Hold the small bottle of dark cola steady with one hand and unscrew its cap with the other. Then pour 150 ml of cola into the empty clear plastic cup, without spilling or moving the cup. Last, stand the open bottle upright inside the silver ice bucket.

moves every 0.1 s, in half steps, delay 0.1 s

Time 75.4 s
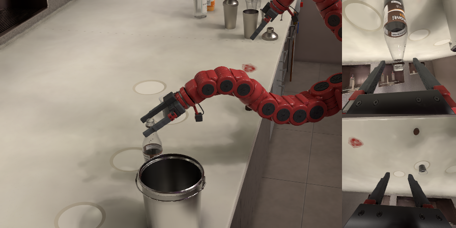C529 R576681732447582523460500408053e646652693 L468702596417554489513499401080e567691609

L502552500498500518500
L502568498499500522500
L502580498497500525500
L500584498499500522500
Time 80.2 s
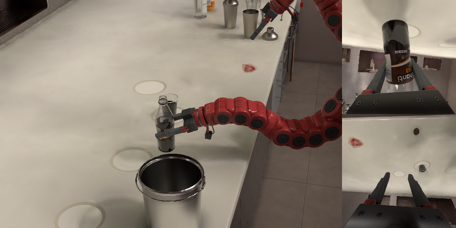C529 R576681732448582523460500408053e646651693 L478723630407533516491521403058e585725621

L554488635528528495500
L554486635528528495500
L554484635529528493500
L554484635527528493500
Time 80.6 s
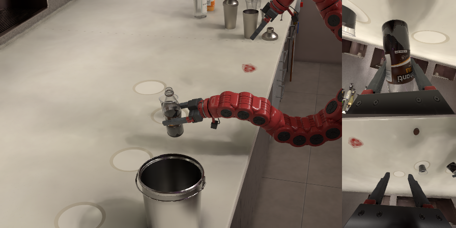C529 R576681732447582523460500408053e646651693 L485721651411532534478536409058e588726628

L556486634527528491500
L558488634527526491500
L558492632527526489500
L556494632527524489500
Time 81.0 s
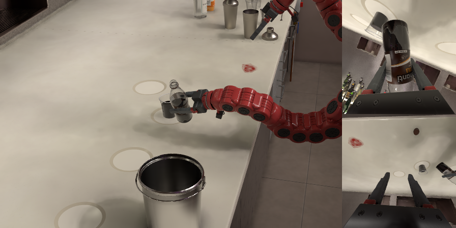C529 R576681732447582523460500408053e646652693 L493720671419529550468549419058e591727636

L550498633527524487500
L544502634525522487500
L536506633523520487500
L527508632523516487500
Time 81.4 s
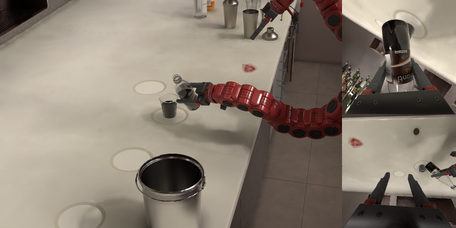C529 R576681732447582523460500408053e646652693 L500720692428526564462562431058e593727644

L520512633523514487500
L509514630521512488500
L505516630520510486500
L501518627519508488500
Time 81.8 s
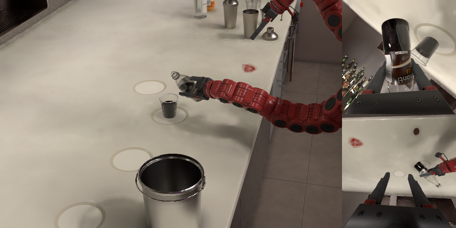C529 R576681732447582523460500408053e646652693 L503723713435522573461572443058e592726652

L500520617519506488500
L500518603515504490500
L501516576511502491500e472468517
L502512552507500491500e475468511
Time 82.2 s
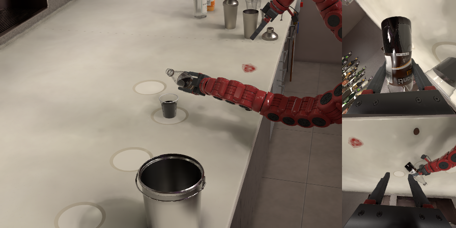C529 R576681732447582523460500408053e646652693 L501726733439518577463580452058e588722658

L501508526
hold
hold
hold
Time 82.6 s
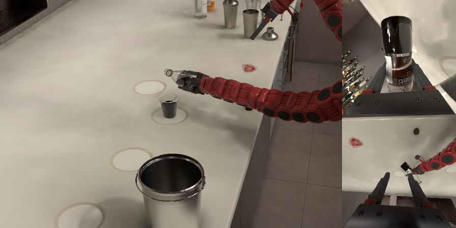C529 R576681732447582523460500408053e646652693 L501729740440518578466582455058e585719659

L504494498
hold
L504494500
hold
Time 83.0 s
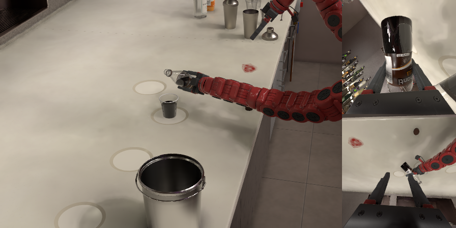C529 R576681732447582523460500408053e646652693 L501729740440519578466582454058e585719659

hold
L504496500508490501500
L504498500516482502500
L506500499524474501500
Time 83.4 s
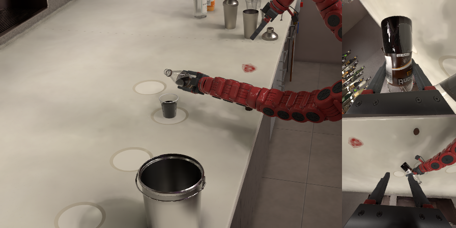C529 R576681732447582523460500408053e646652693 L501729740439518578467583455058e585719659

L506500499526472501500
L508506501528478495500
L511512505527486489500
L511514507528494483500
